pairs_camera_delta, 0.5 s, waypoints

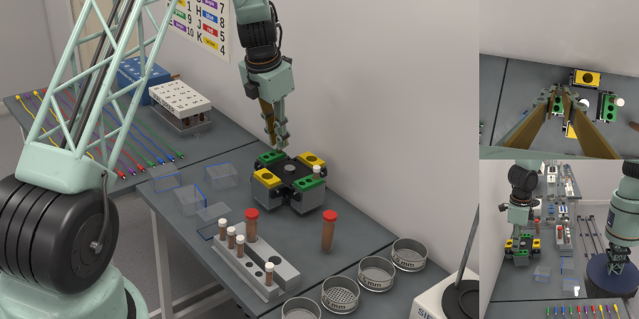R 105 -57 1508, 19 74 64, 58 44 -68, 18. Camera 913, 1 -84 -54

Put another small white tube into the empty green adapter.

position x=+0 y=+0 z=+0 grip=+12
